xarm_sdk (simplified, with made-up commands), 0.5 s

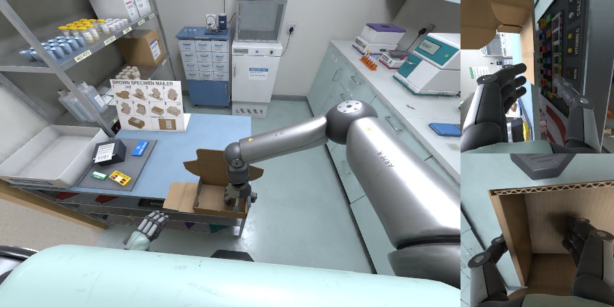R 396 -17 876, 0 -9 -100, 3 100 -9, 90, tips 0 -54 145, 23 52 147, 0 53 147, -23 52 147. L 285 314 856, 88 -31 -36, -33 12 -93, 49, tips 0 40 149, 23 -26 147, 0 -27 147, -23 -26 147. Base. Head 5 52. Camera 128 9 1544, 62 5 -79, 8 -100 0
right.set_servo_cartesian([395.8, -17.3, 875.5, -174.7, -0.1, 178.4])
right.set_gripper_position(605)
right.move_thumb(0.0, -54.5, 145.1)
right.move_index(23.0, 52.4, 146.8)
right.move_middle(0.0, 53.0, 146.8)
right.move_ring(-23.0, 52.3, 146.9)
left.set_servo_cartesian([284.7, 313.6, 855.9, -110.9, 0.2, -109.7])
left.set_gripper_position(328)
left.move_thumb(0.0, 39.7, 149.4)
left.move_index(23.0, -26.3, 147.0)
left.move_middle(0.0, -26.6, 146.7)
left.move_ring(-23.0, -26.2, 146.8)
base.move(0.0, 0.0, 0.0)
head.move(4.6, 51.7)

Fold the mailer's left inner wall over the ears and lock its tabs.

right.set_servo_cartesian([396.6, -14.5, 870.9, -174.7, -0.1, 178.4])
right.set_gripper_position(610)
right.move_thumb(0.0, -54.9, 145.0)
right.move_index(23.0, 52.8, 146.8)
right.move_middle(0.0, 53.3, 146.8)
right.move_ring(-23.0, 52.7, 146.9)
left.set_servo_cartesian([283.3, 317.2, 825.1, -110.8, 0.2, -109.7])
left.set_gripper_position(296)
left.move_thumb(0.0, 33.5, 144.5)
left.move_index(23.0, -31.2, 146.9)
left.move_middle(0.0, -31.4, 146.5)
left.move_ring(-23.0, -31.1, 146.7)
head.move(4.5, 51.6)
